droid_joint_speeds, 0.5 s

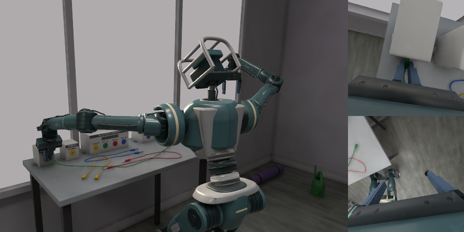R joints 165 62 -135 89 -61 115 -160, 362 -421 365, 0 0 -100, 0 -100 0, 110. L joints 102 69 -119 54 107 -55 -7, 528 638 52, 38 8 -92, 20 -98 0, 11. Torso joints 272. Base. Camera -912 748 562, 84 -50 -21, -50 -86 2

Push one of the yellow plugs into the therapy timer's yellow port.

[0.00, 0.00, 0.00, 0.00, 0.00, 0.00, 0.00, 0.00, -0.01, 0.00, 0.01, -0.01, 0.01, 0.00, -0.02, 0.73, 0.000, -0.001, 0.000, 0.001]
